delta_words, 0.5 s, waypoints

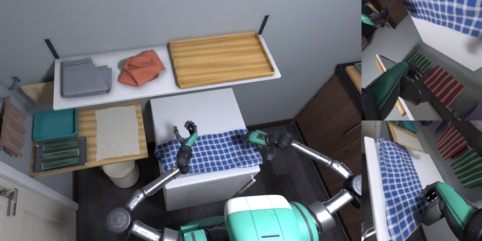R 417 1213 501, 0 100 0, -80 0 59, 45, tips 15 17 124, 21 76 125, 4 76 125, -12 78 122, -28 80 109. L 47 1094 545, -46 7 89, -85 -34 -41, 46, tips 15 -16 124, 21 -77 125, 4 -77 125, -12 -77 122, -28 -79 109. Base. Camera 1360, 4 88 47, 100 -4 0

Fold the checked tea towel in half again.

R right 0 close 1t500500500i500500500l500500500 L left 16 down 69 near 23 tipnear 25 ccw 17 tipright 33 open 1t500500500m500500500r500500500l500500500 B500500500
